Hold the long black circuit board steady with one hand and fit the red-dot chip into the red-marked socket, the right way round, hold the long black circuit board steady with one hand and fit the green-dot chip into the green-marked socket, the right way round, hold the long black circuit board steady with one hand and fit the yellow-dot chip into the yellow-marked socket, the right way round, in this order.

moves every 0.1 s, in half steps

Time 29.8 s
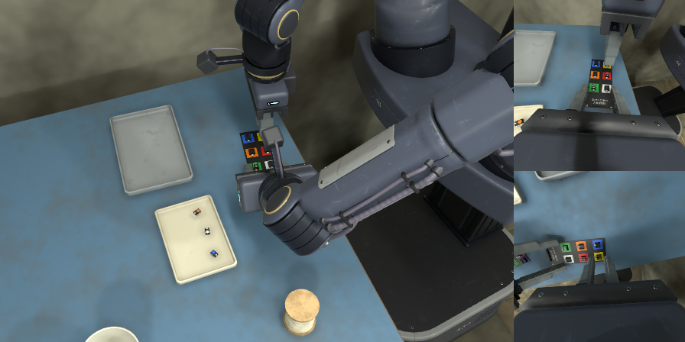C553 R504674401500600500480500598017e544562443 L504678382483558579598500521041e567586338

R500440513 L503456493
R499436522 L506444478
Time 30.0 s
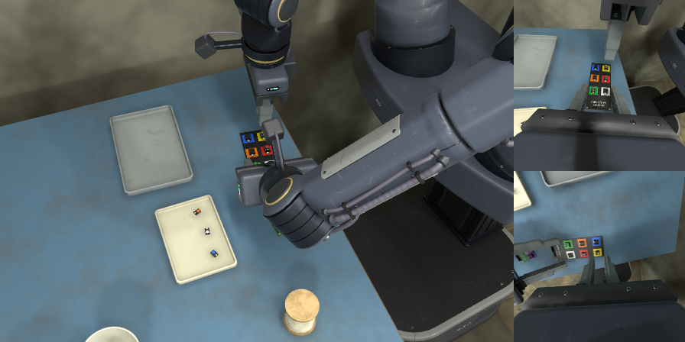C553 R504668402500600500480500598017e546560447 L504673382483559579598500521041e570583339

R497436525 L509440467
R494440526 L509442462
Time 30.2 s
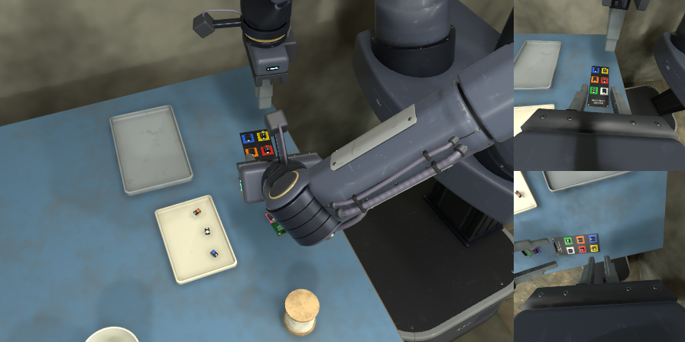C553 R504660405500600500480500598017e547558453 L505666378483559579598500521041e573580340

R497456521 L509456467
R498474514 L507470477
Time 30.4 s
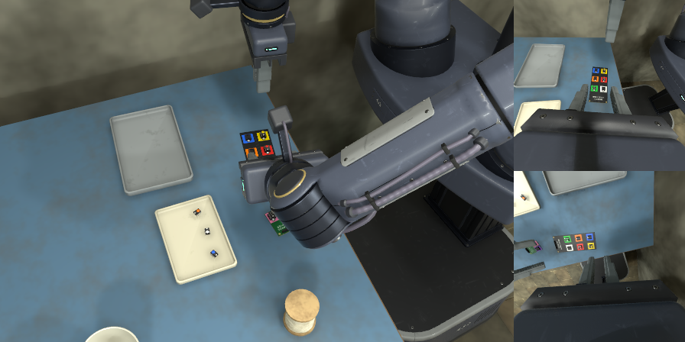C553 R503655407500600500480500598017e549557457 L506661374483559579598500521041e576577340

R500488509 L503484488
hold
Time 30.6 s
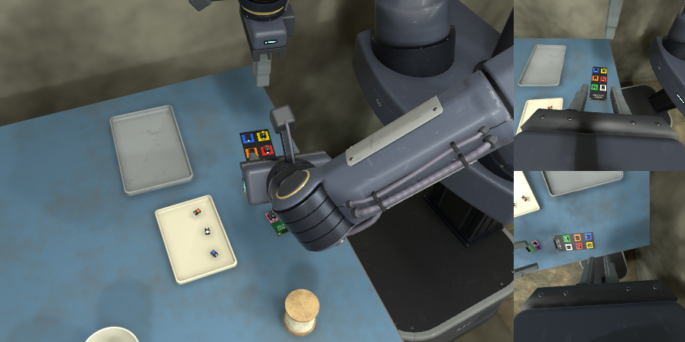C553 R503653408500600500480500598017e549556459 L506659372483559579598500521041e577577340

hold
hold
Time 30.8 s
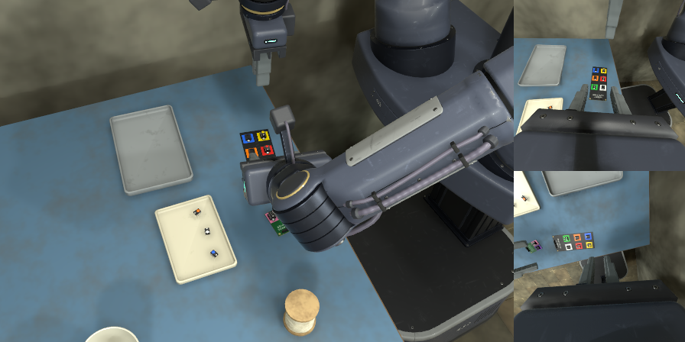C553 R503653408500600500480500598017e549556459 L506659372483559579598500521041e577577339

hold
hold
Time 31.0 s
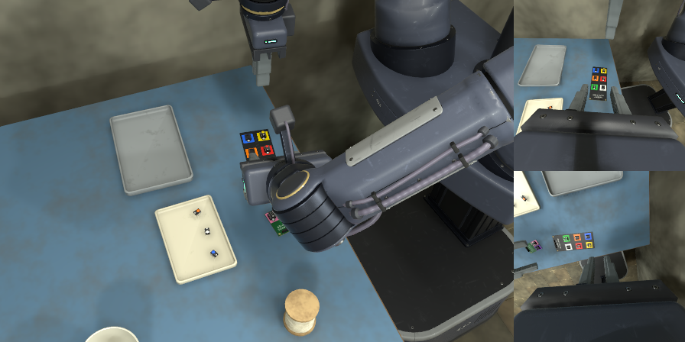C553 R503654408500600500480500598017e549556459 L506659372483559579598500521041e577577339

hold
hold
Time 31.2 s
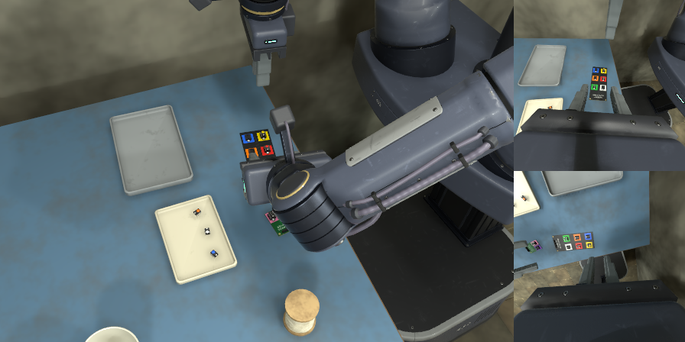C553 R503654408500600500480500598017e549556459 L506659372483559579598500521041e577577340

hold
hold
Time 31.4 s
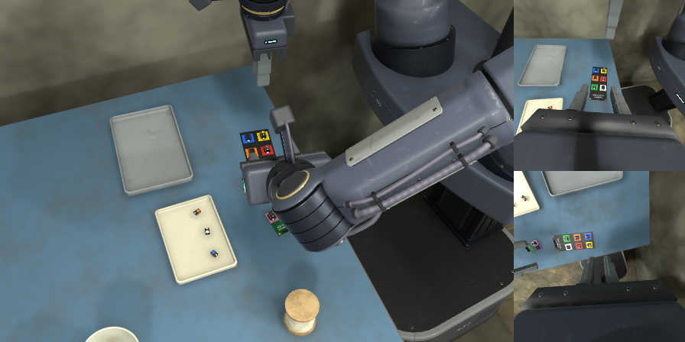C553 R503654408500600500480500598017e549556459 L506659372483559579598500521041e577577339

done
